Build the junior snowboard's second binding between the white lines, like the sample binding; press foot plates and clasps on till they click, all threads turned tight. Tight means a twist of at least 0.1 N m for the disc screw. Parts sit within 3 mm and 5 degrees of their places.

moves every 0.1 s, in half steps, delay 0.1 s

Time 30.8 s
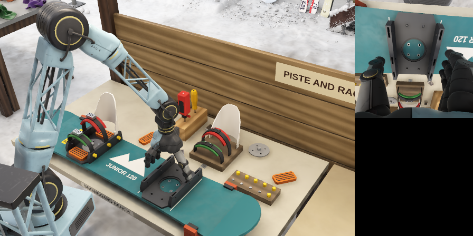C536 R476776551500600500421500561152t500411677i530587679m500587679r470587679e414615516

R502484501t500498499r500502500
R500494500
Ri500501500m500501500
hold
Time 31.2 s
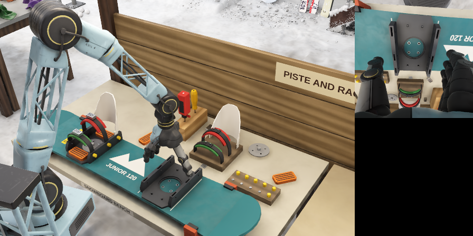C536 R476771551500600500421500561152t500408676i530590678m500590678r470590678e412614514

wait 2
Ri500506498r500506497
Ri500516492r500516492
Ri500524486r500523487
Ri500519488r500522487
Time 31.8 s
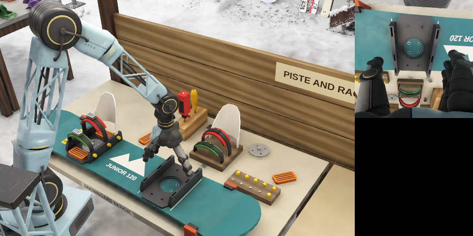C536 R476771551500600500421500561152t500408676i530596676m500591678r470596676e411614514

Ri500516489r500518488
Ri500512491r500514489
Rr500508493
Ri500506495
